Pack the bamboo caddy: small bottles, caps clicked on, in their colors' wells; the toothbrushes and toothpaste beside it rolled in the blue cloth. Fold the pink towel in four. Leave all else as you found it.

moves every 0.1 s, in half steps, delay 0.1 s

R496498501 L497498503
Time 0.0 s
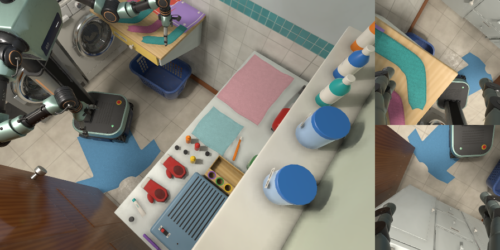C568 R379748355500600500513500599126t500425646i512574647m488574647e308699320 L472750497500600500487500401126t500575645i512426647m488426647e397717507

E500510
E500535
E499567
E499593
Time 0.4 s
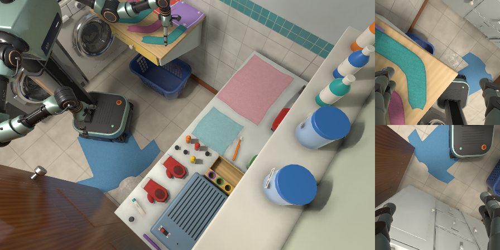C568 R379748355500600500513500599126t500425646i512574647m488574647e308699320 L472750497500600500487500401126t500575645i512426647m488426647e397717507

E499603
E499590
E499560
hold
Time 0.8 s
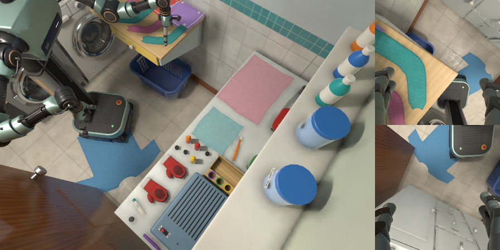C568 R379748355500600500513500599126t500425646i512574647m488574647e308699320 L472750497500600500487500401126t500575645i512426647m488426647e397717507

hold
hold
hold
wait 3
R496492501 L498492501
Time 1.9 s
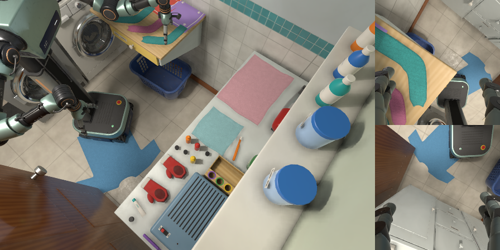C568 R379743355500600500513500599126t500425646i512574647m488574647e309696320 L472745496500600500487500401126t500575645i512426647m488426647e397713506

R496444501e503452497 L497444503e504450499
R496446501e502456499 L500448503e503452500
R496460501e501466502 L500460503e503458500
R496464501e500470503 L497464503e500460500
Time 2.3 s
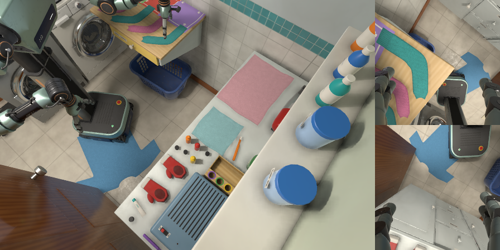C568 R379733355500600500513500599126t500425646i512574647m488574647e309685319 L472734497500600500487500401126t500575645i512426647m488426647e398703506

R496458501e501466502 L497458503e500456500
R496452501e501462502 L497454503e503454500
R496458501e501466502 L497458503e503456500
R496460501e501466502 L497460503e500458500
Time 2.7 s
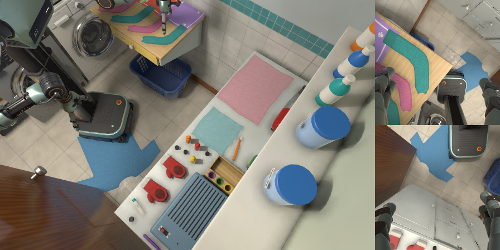C568 R379724355500600500513500599126t500425646i512574647m488574647e309676320 L472725497500600500487500401126t500575645i512426647m488426647e398695506

R496460501e501466502 L497460503e500458500
R496456501e501464502 L498458501e503456500
R496458501e501468502 L497460503e503456500
R496458501e501466502 L497460503e500456500
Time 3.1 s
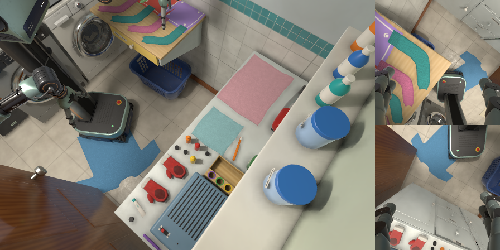C568 R379716355500600500513500599126t500425646i512574647m488574647e309667319 L472717497500600500487500401126t500575645i512426647m488426647e398686506

R496458501e500464503 L497458503e500454500
R496464501e500472503 L497462503e500456500
R494474502e499484506 L497474503e500466500
hold
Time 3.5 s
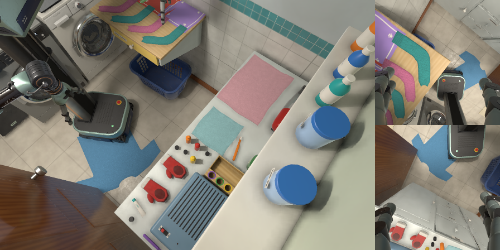C568 R379708355500600500513500599126t500425646i512574647m488574647e309659320 L472709497500600500487500401126t500575645i512426647m488426647e397677506

R496494501
hold
hold
hold
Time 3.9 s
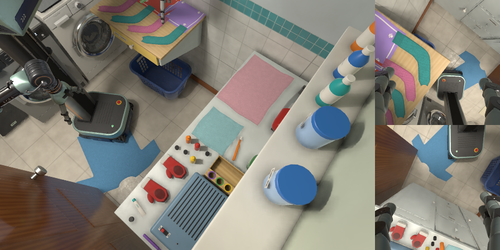C568 R379707355500600500513500599126t500425646i512574647m488574647e309658320 L472709497500600500487500401126t500575645i512426647m488426647e397676507

R495500504499500498500 L493502504500508497500
R498504507 L485508504501516494500
R499506511500500497500 L480514504499524493500
R502508512499500496500 L477516503499528493500
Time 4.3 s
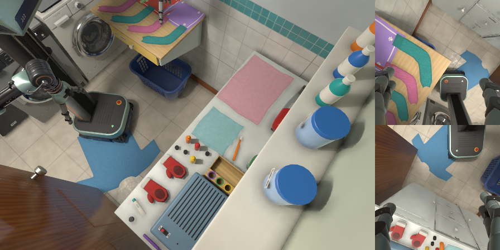C568 R380708356500600500513500599126t500425646i512574647m488574647e309662321 L471710497503600500479501402126t500575645i512426647m488426647e396679507

R500510513499500496500 L475518505501532492500
R501510514499500496500 L475518505501534489500
R501512514499500496500 L475518505500534490500
R501512514499500496500 L473518504501536492500
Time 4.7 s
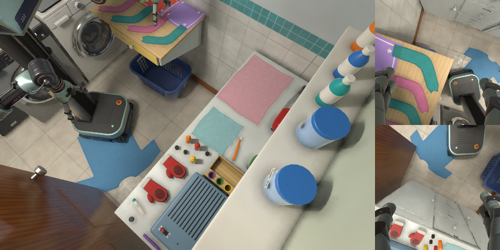C568 R381711359504600500513500599126t500425646i512574647m488574647e309670324 L466714497510600499457504410126t500575645i512426647m488426647e389688507

R503512513499500496500 L474516506502536493500
R503510513499500496500 L473516504505534493500
R504510515499500496500 L473514504506534495500
R503512513499500496500 L473514504505534496500
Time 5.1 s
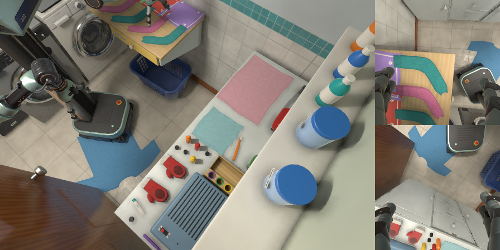C568 R382714361507600499513500599126t500425646i512574647m488574647e310679329 L461718498515599499435509425126t500575645i512426647m488426647e382695508

R503512513499500496500 L474514506505534496500
R501512514499500496500 L472514507505534493500
R503510516499500496500 L472512507505534493500
R504510515499500496500 L471512506505534496500
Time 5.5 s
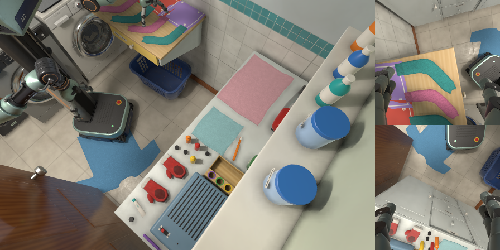C568 R384717364510600499513500599126t500425646i512574647m488574647e310688335 L456721498518598498418514444126t500575645i512426647m488426647e376701509

R504512515499500496500 L471512506505536496500
R503512513499500496500 L473512504506536495500
R503512513499500496500 L473512504507534496500
R503512513 L473512504509534498500
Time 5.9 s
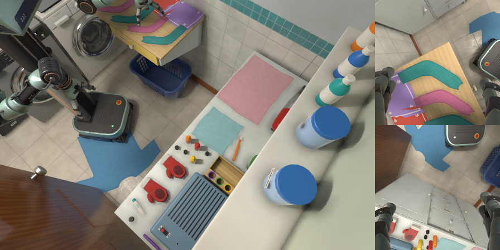C568 R385720367513599498513500599126t500425646i512574647m488574647e311695341 L450724499521598497407519468126t500575645i512426647m488426647e370706510

R503512513499500496500 L473512504509534498500
R506512513 L471514506507534496500
R504512515499500496500 L471512506506534498500
R504510515499500496500 L471512506507534499500
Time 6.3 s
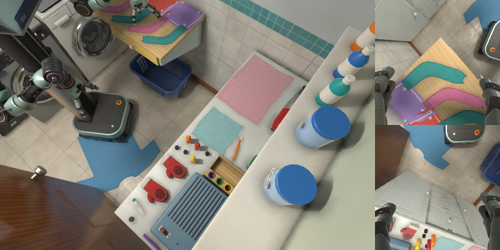C568 R387723369515599498513500599126t500425646i512574647m488574647e311702349 L444727500523597497403522494126t500575645i512426647m488426647e363709510

R504512515499500496500 L471512506509534498500
R503512513499500496500 L473512504507534496500
R503512513499500496500 L471510503507534496500
R503510513499500496500 L470510504509534498500
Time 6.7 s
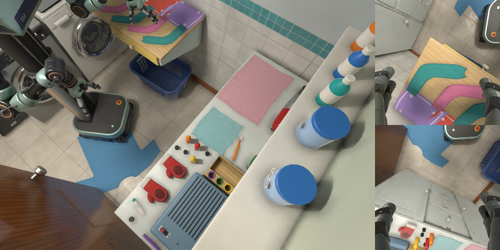C568 R388726372518598498513500599126t500425646i512574647m488574647e310707356 L439730501524597497405524521126t500575645i512426647m488426647e357712511

R504512515499500496500 L470512504509534498500
R504512515499500496500 L473512504509534498500
R506512513499500496500 L473512504509536498500
R506512513499500496500 L471512506507536496500
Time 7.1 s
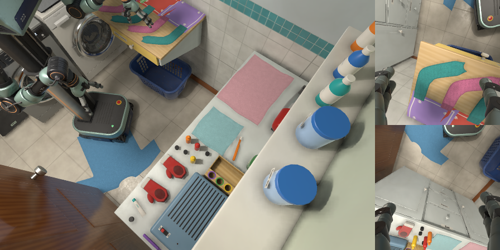C568 R390729375521598497513500599126t500425646i512574647m488574647e310711364 L433733501525597497414523546126t500575645i512426647m488426647e350715511

R503512513499500496500 L471512506506534498500
R503512513499500496500 L471512506509534498500
R503512513499500496500 L473510504510534500500
R506512513499500496500 L471510503510534500500
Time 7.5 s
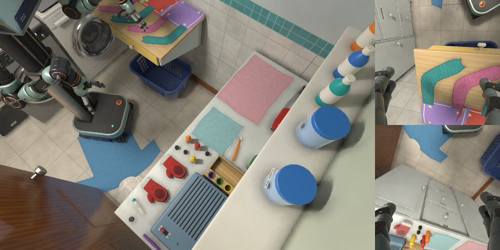C568 R391732378524597497513500599126t500425646i512574647m488574647e308714372 L427736502526597497430521568126t500575645i512426647m488426647e343717513

R506512513499500496500 L471510503509534498500
R504512515499500496500 L473510504509534498500
R503512513499500496500 L471510506510534500500
R503512513499500496500 L471510506508534501500
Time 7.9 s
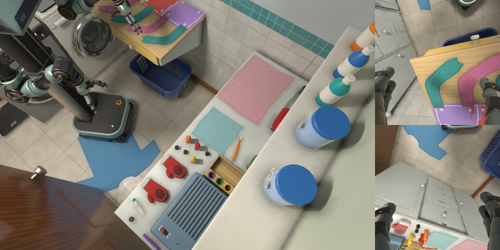C568 R393735380527596496513500599126t500425646i512574647m488574647e307716381 L421738503526597497450516585126t500575645i512426647m488426647e337718513

R503512513501500494500 L471510503507534499500
R506512513 L471512503509534498500
R506512513499500496500 L471510503509534498500
R505512512499500496500 L473510504510534500500
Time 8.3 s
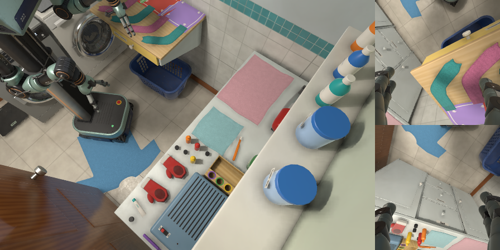C568 R394738383530595496513500599126t500425646i512574647m488574647e306717388 L415741503525597496474510596126t500575645i512426647m488426647e330718514

R503512513499500496500 L473510504510534500500
R503512513499500496500 L473510504509534498500
R505510512499500496500 L474508503507530499500
R503510510 L477508503507526499500
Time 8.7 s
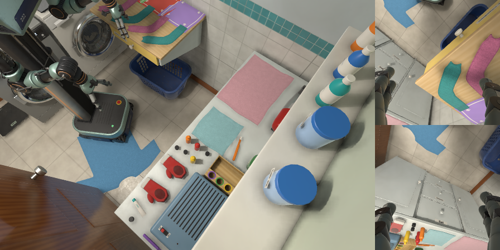C568 R395741386532595496513500599126t500425646i512574647m488574647e304718395 L410743504525597497499504600126t500575645i512426647m488426647e324718515

R502508509500500497500 L481506502506520498500
R502504506 L486504501504516499500
R500502503
hold
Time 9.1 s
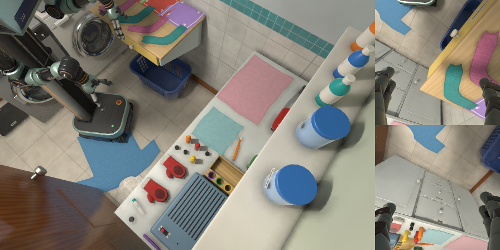C568 R396742387534594496513500599126t500425646i512574647m488574647e304718399 L407745505525597497513500599126t500575645i512426647m488426647e319718515

hold
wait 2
R496496501
R496496501 L496496501
R496496501
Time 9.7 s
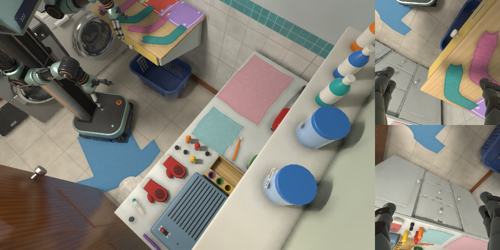C568 R396742387534594496513500599126t500425646i512574647m488574647e304718400 L407745505525597497513500599126t500575645i512426647m488426647e319718515

hold
hold
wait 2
B504499498
B510496494
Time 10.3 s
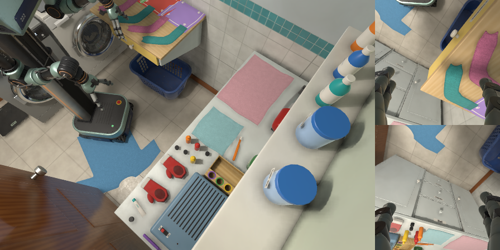C568 R396742387534594496513500599126t500425646i512574647m488574647e304718400 L407744505525597497512500599126t500575645i512426647m488426647e319718515

B517492490
B523489486
B531487482
B537485479
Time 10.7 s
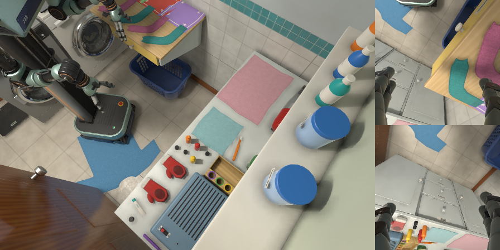C568 R399741382534594494515500599126t500425646i512574647m488574647e308718396 L413744499526597496515500599126t500575645i512426647m488426647e326718511

B543481476
B548478472
B552477469
B555476468
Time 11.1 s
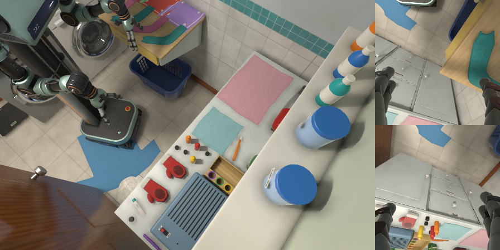C568 R411742364533594492522500597126t500425646i512574647m488574647e320718385 L433744480525597494522500597126t500575645i512426647m488426647e347718499

B559473465
B562471463
B565470462
B564471462
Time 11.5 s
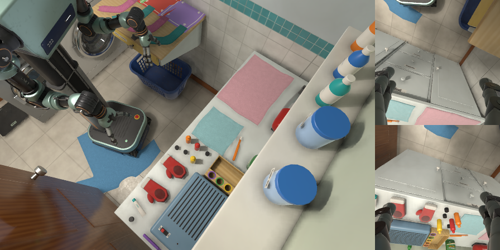C568 R423742338532594489533500595126t500425646i512574647m488574647e336718369 L458744451524597491532500595126t500575645i512426647m488426647e374718479

B567470461
B566470461
B563471463
B563471463
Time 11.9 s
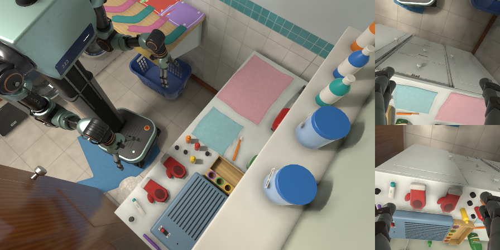C568 R435742308531594485543500590126t500425646i512574647m488574647e351718349 L482745416523597489543500590126t500575645i512426647m488426647e402718453

B559473465
B557474466
B552477469
L496498504 B549478471
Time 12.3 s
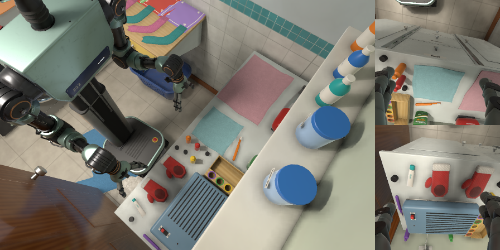C568 R442742278529594482553500585126t500425646i512574647m488574647e363718328 L500744381522597487552500585126t500575645i512426647m488426647e424718427

B543481475
B538484478
B532486481
B526489485
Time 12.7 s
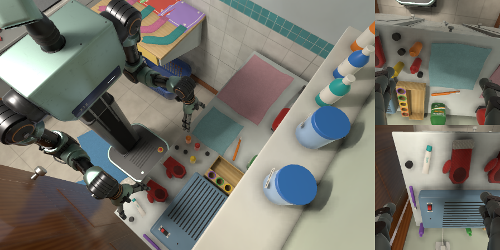C568 R445742257527594480559500581126t500425646i512574647m488574647e370718313 L511745355521597485559500581126t500575645i512426647m488426647e439718407

B518492490
B512495493
hold
hold
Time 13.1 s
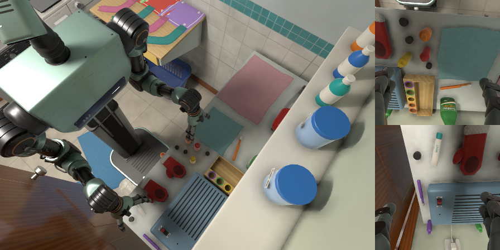C568 R446742247527594479562500579126t500425646i512574647m488574647e373718306 L515744342520597485562500579126t500575645i512426647m488426647e445718397

hold
E509502
E533508
E565517
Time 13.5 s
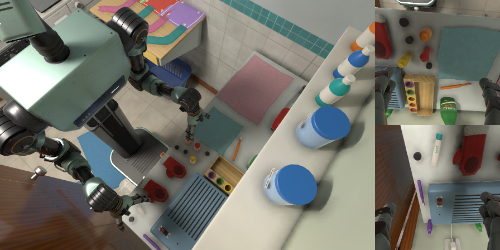C568 R445742248527594479562500579126t500425646i512574647m488574647e373718306 L515744343520597484562500579126t500575645i512426647m488426647e445718397

E592524
E603526
E593523
E564516
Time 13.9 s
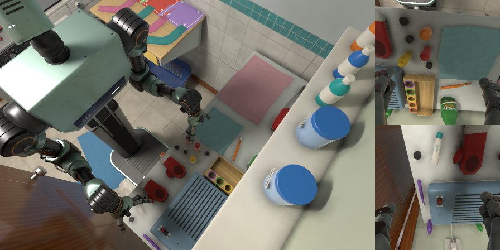C568 R446742247527594479562500579126t500425646i512574647m488574647e373718305 L516744342520597484562500579126t500575645i512426647m488426647e446718397

hold
hold
hold
hold
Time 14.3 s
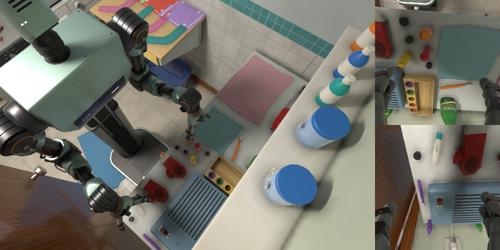C568 R446742247527594479562500579126t500425646i512574647m488574647e373718305 L515744343520597484562500579126t500575645i512426647m488426647e445718397

hold
hold
R494504499t500502500i500498500m500498500
R489510496501500502500t500504501i500497501m500497501
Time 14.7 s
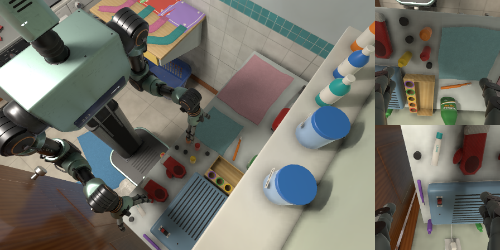C568 R446742247527594479562500579126t500425646i512574647m488574647e373718306 L515744343520597484562500579126t500575645i512426647m488426647e445718397

R487516493t500503500i500497500m500497500
R484518492502500503500t500505502i500497501m500497501
R484520492502502503500t500513504i500490503m500490503
R484522492t500505499i500495499m500495499
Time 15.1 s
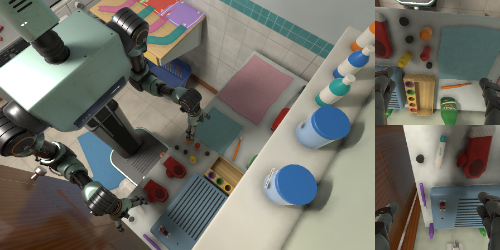C568 R443746246525595480562500578123t500430647i512570647m488570647e369718302 L515744343520597484562500579126t500575645i512426647m488426647e445718397

R483522495502500503500t500503500i500501500m500501500
R483522495502500503500t500503500i500497500m500497500
R485522494502502503500t500500499i500498499m500498499
R485522494t500507498i500491499m500491499
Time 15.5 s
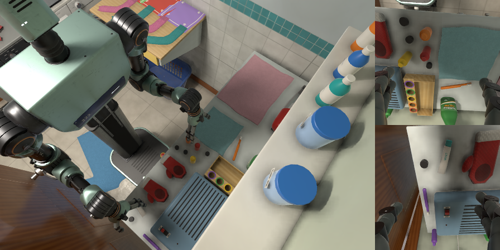C568 R440751244523596482563500578112t500436648i512566648m488566648e364717298 L515744343520597484562500579126t500575645i512426647m488426647e445718397

R485522494501500502500t500507497i500493498m500493498
R486522496502500503500t500508499i500491499m500491499
R485522497t500506499i500497499m500497499
R488522497501502502500t500505500i500495500m500495500
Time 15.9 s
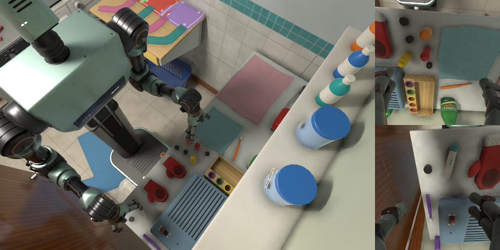C568 R437756243520596483563500577094t500444646i512555647m488555647e361716296 L515744343520597484562500579126t500575645i512426647m488426647e445718397

R486524498502502503500t500506500i500495500m500495500
R489522499502500503500t500506500i500491500m500491500
R489522499502500503500t500507500i500495500m500495500
R489522499t500507500i500492500m500492500
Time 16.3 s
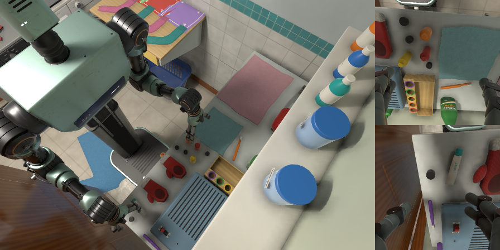C568 R435762242518597485564500577081t500451645i512549647m488549647e358715295 L515744343520597484562500579126t500575645i512426647m488426647e445718397

R488522501501500502500t500506500
R488522501501500502500t500506500i500491500m500491500
R490522500501500502500t500506500i500495500m500495500
R490522500501500502500t500504500i500495500m500495500
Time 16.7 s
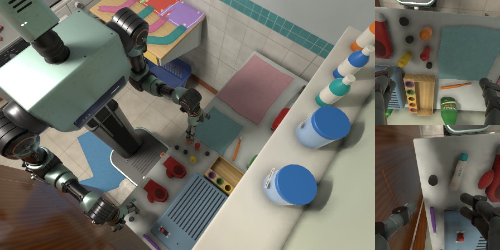C568 R432767242517598486564500577066t500458645i512542647m488542647e357715294 L515744343520597484562500579126t500575645i512426647m488426647e445718397

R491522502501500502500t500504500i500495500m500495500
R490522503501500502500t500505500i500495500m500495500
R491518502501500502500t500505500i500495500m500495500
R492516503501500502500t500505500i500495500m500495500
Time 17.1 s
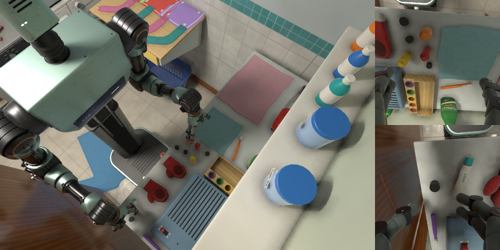C568 R431772242516598487564500577055t500464646i512536647m488536647e356715294 L515744343520597484562500579126t500575645i512426647m488426647e445718397

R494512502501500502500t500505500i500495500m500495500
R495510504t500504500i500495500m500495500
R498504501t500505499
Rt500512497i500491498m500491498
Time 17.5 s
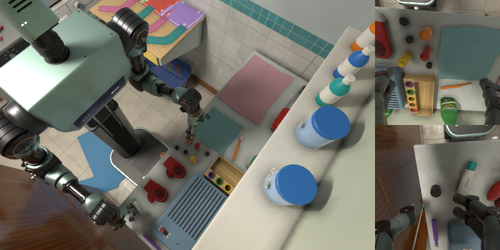C568 R430775242515598488564500577045t500469646i512531647m488531647e356715295 L515744343520597484562500579126t500575645i512426647m488426647e445718397

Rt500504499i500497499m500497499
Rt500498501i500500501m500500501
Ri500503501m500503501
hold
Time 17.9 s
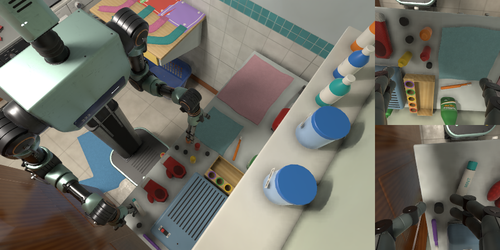C568 R430775242515598488564500577037t500473645i512528646m488528646e356715295 L515744343520597484562500579126t500575645i512426647m488426647e445718397

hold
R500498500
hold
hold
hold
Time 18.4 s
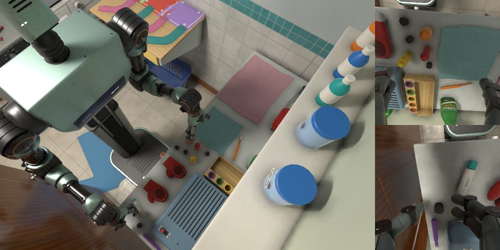C568 R430775241515598488564500577041t500470646i512529647m488529647e357715294 L515744343520597484562500579126t500575645i512426647m488426647e445718397

R524514481t500502500i500498500m500498500
R546532461t500507498i500495499m500495499
R550548460t500503500i500498500m500498500
R538556470t500511497i500492498m500492498
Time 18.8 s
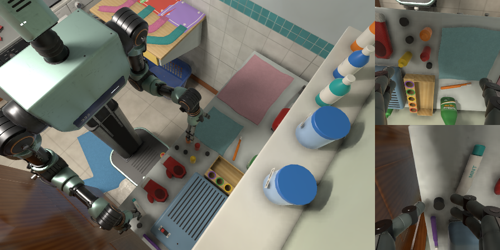C568 R436780236515598488564500577035t500474645i512527646m488527646e363716292 L515744343520597484562500579126t500575645i512426647m488426647e445718397

R519538485t500499501i500499501m500499501
R503510498t500505499i500495499m500495499
Rt500495501i500502501m500502501
Rt500497501
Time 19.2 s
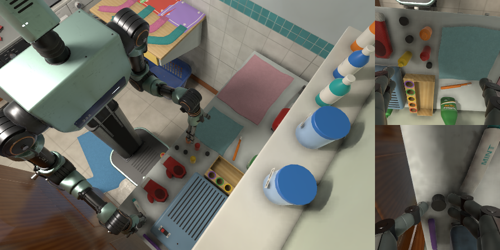C568 R440787233514598488564500577028t500478645i512523646m488523646e370717290 L515744342520597484562500579126t500575645i512426647m488426647e445718397

Rt500496501
R500500500
R502502499
R500502500
